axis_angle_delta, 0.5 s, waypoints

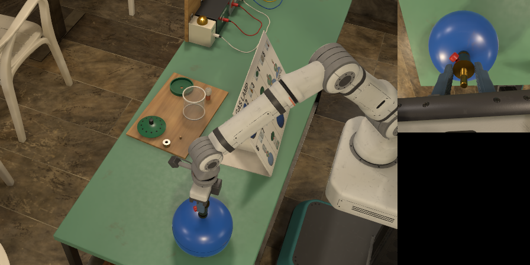R 485 442 190, 1 -1 -100, 6 -100 1, 35. Base. Camera 227 1174 1414, 23 -60 -76, -93 -37 1

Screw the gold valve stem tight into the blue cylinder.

position: 0.0 0.0 0.0; rotation: 0.01 -0.01 -1.00 64.8; gripper: 2.5
base: 0.0 0.0 0.0
